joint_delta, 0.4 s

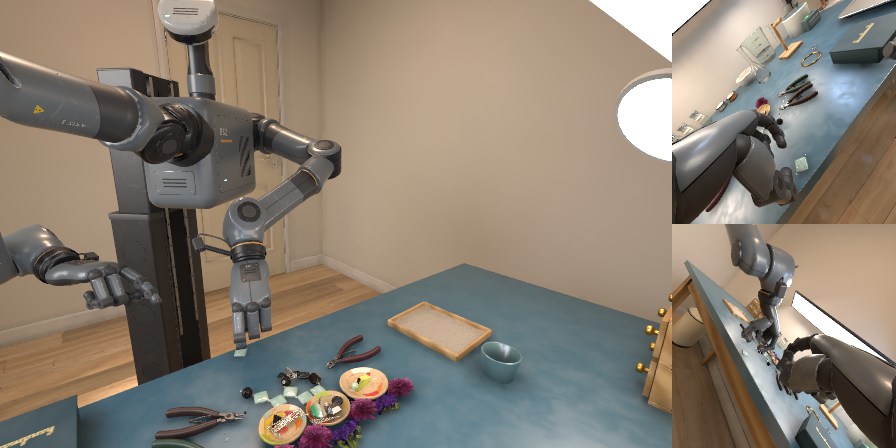R joints -36 104 -90 126 -95 -104 154, 73 -366 842, 53 -20 -83, 84 -6 55, 0, tips 36 77 95, 30 110 120, 6 40 65, -13 38 60. L joints 82 -6 -101 95 34 -53 78, 269 -325 793, 0 0 -100, -45 89 0, 16, tips 17 -24 108, 26 -69 109, 6 -44 75, -13 -40 67. Torso joints 607. Camera 497 -820 1129, -13 96 -24, 99 13 0

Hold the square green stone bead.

R500499500499500500500500t500500500i500501500m500500500r500500500 L448489491471469500479500t500500500i500500501m500500500r500500500
